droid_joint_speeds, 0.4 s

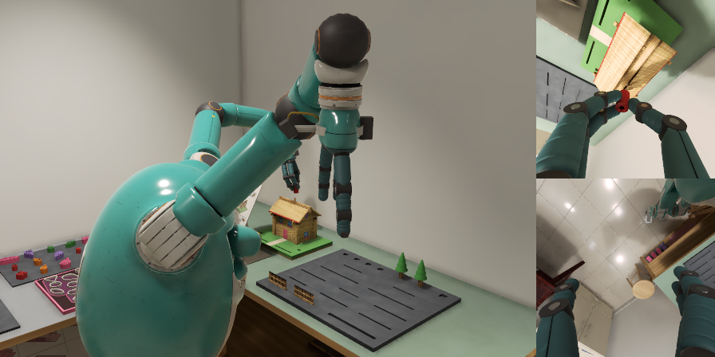R joints 143 16 84 86 49 115 3, 306 -437 525, 0 0 -100, 0 100 0, 126, tips 0 -75 146, 12 74 147, -12 74 147. L joints 70 117 -87 69 -41 72 28, 316 689 212, 27 -19 -94, 37 92 -8, 7, tips 0 11 145, 12 -13 147, -12 -14 146. Torso joints 473. Base. Camera 200 -1184 789, 1 96 -28, 100 -1 0

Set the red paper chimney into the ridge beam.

[0.00, 0.00, 0.00, 0.00, 0.00, 0.00, 0.00, 0.00, 0.000, 0.000, 0.000, 0.000, 0.000, 0.000, 0.000, 0.000, 0.000, -0.02, 0.00, -0.04, -0.01, 0.05, -0.03, -0.05, 1.00, 0.000, 0.000, 0.000, 0.000, 0.000, 0.000, 0.000, 0.000, 0.000, 0.000, 0.000, 0.000, 0.000]
